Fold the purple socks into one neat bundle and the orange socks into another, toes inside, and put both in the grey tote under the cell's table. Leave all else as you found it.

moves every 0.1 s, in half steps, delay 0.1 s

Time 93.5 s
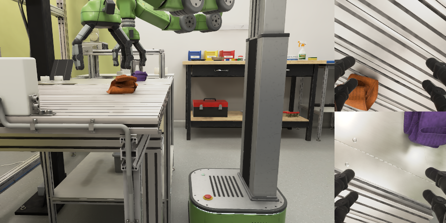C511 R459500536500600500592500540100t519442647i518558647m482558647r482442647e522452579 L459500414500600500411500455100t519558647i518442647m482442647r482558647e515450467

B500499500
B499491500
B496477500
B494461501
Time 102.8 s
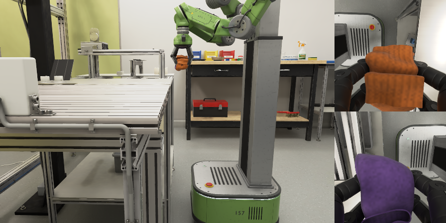C511 R522503617500600500600500495023t519476647i518515646m482516647r482485646e588464649 L520503577500600500400500506025t519525646i518484646m482484646r482517646e581464536

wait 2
R500500500 L500502500
R498502499
hold
R500500500
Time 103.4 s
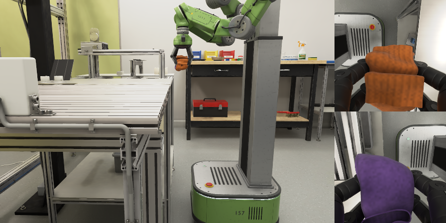C511 R522503617500600500600500495023t519476647i518515646m482516647r482485646e588464649 L520503577500600500400500506025t519525646i518484646m482484646r482517646e581464536

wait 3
B499498500
B498497500
B498495500
B498494500
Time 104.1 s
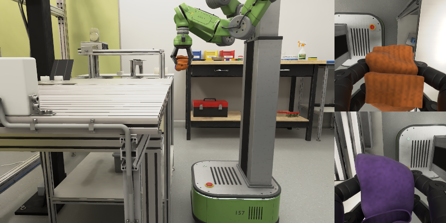C511 R522503617500600500600500495023t519476647i518515646m482516647r482485646e588464649 L520503577500600500400500506025t519525646i518484646m482484646r482517646e582464537

B497493500
B496493500
B495492500
B495491500
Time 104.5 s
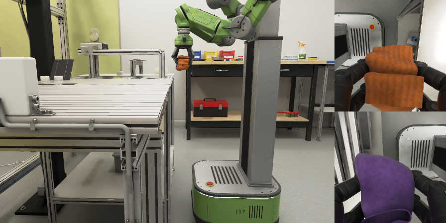C511 R524503620500600500600500495023t519476647i518515646m482516647r482485646e590464653 L522503580500600500400500506025t519525646i518484646m482484646r482517646e584464540

B495490500
B495490500
B495490500
B496491500
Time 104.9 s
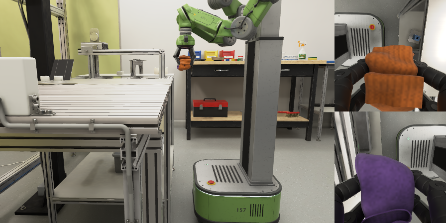C511 R526503624500600500600500495023t519476647i518515646m482516647r482485646e592464656 L524503584500600500400500506025t519525646i518484646m482484646r482517646e585464543

B496491500
L501500498 B496492500
B496493500
B497494500
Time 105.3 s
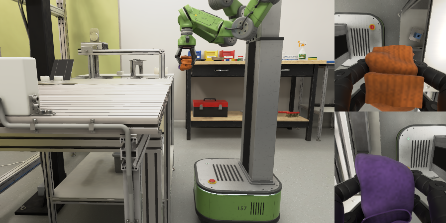C511 R528503627500600500600500495023t519476647i518515646m482516647r482485646e594464659 L526503587500600500400500506025t519525646i518484646m482484646r482517646e587464547

B497494500
B498495500
hold
hold
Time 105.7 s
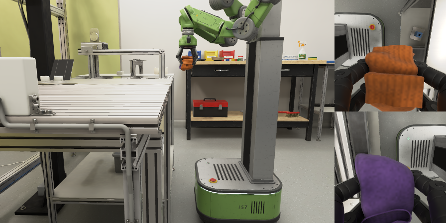C511 R529503630500600500600500495023t519476647i518515646m482516647r482485646e595464662 L528503590500600500400500506025t519525646i518484646m482484646r482517646e589464549

B499499500
hold
B498497500
B498496500
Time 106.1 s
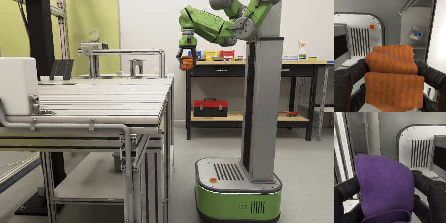C511 R529503630500600500600500495023t519476647i518515646m482516647r482485646e595464662 L528503590500600500400500506025t519525646i518484646m482484646r482517646e589464550

B497494500
B497493500
B496492500
B496492500
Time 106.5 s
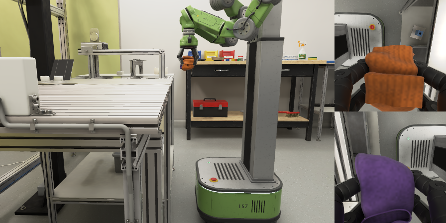C511 R531503632500600500600500495023t519476647i518515646m482516647r482485646e597464665 L529503593500600500400500506025t519525646i518484646m482484646r482517646e591464553

B495491500
B495490500
B495490500
B495491500
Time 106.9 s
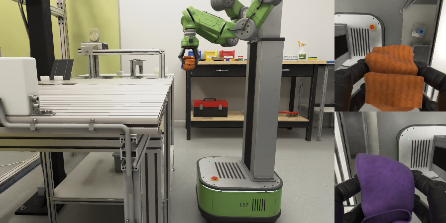C511 R533503636500600500600500495023t519476647i518515646m482516647r482485646e599464668 L531503596500600500400500506025t519525646i518484646m482484646r482517646e592464555

B495491500
B496491500
B496491500
B496492500
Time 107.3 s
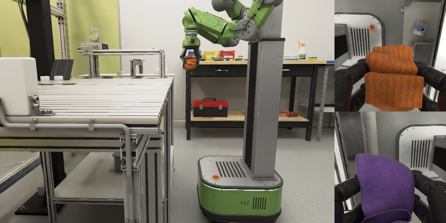C511 R535503639500600500600500495023t519476647i518515646m482516647r482485646e601464672 L533503599500600500400500506025t519525646i518484646m482484646r482517646e594464559

B496493500
B497494500
B498495500
B499496500
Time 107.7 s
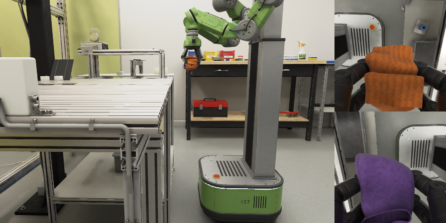C511 R537503643500600500600500495023t519476647i518515646m482516647r482485646e603464675 L535503603500600500400500506025t519525646i518484646m482484646r482517646e596464562

hold
B499499500
hold
B498498500
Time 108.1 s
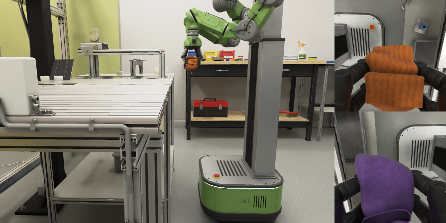C511 R537503644500600500600500495023t519476647i518515646m482516647r482485646e603464676 L535503604500600500400500506025t519525646i518484646m482484646r482517646e597464563

B498496500
B497494500
B497493500
B496492500
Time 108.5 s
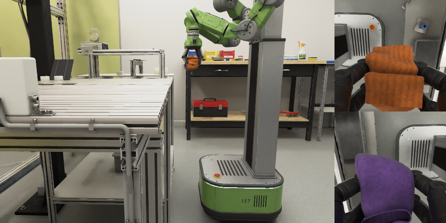C511 R538503645500600500600500495023t519476647i518515646m482516647r482485646e604464678 L536503605500600500400500506025t519525646i518484646m482484646r482517646e598464565

B496492500
B496491500
B495491500
B495490500
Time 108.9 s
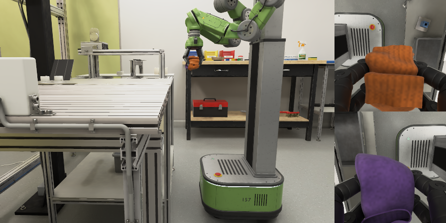C511 R540503648500600500600500495023t519476647i518515646m482516647r482485646e606464681 L538503609500600500400500506025t519525646i518484646m482484646r482517646e600464569

B495491500
B496491500
B496492500
B496492500
